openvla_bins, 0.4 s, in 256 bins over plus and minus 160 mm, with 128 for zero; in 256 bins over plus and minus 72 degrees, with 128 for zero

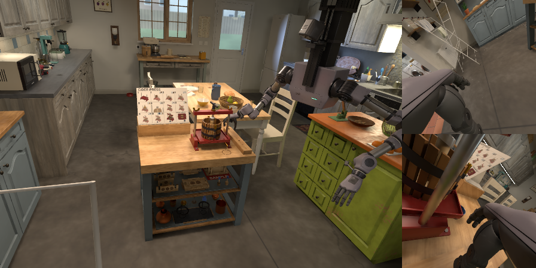R 242 -64 2031, -14 84 52, -90 -33 30, 76, tips 15 1 125, 25 92 125, 5 92 125, -11 40 66, -27 38 59. L 743 336 1276, -7 90 44, 82 -20 54, 96, tips 15 12 123, 26 -105 124, 5 -106 125, -16 -106 122, -40 -102 103. Base. Camera 1653, 7 -90 -43

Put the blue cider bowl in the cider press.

69 117 137 149 91 95 203 128 128 128 128 128 128 128 128 128 128 128 128 128 128 128 128 128 128 128 128 128 255 128 128 128 128 128 128 128 128 128 128 128 128 128 128 128 128 128 128
